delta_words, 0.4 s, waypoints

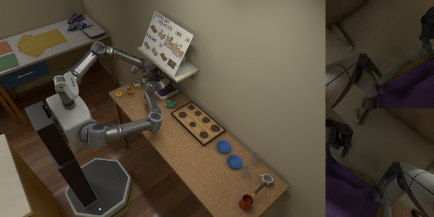R 29 1303 1439, 33 88 34, 70 -47 54, 13, tips 15 30 134, 16 72 135, 7 47 80, -11 43 71. L -53 1297 1591, 42 88 21, -72 47 -51, 13, tips 15 -30 134, 16 -72 136, 7 -47 80, -11 -44 72. Base. Camera 1360, -1 74 68, 100 1 0

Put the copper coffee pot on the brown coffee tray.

R right 1 up 15 away 1 tipaway 1 tipright 2 close 1t500500500i500500500m500500500r500500500 L up 14 near 1 tipaway 1 tipright 2 close 1t500500500i500500499m500500500r500501500 B500500500
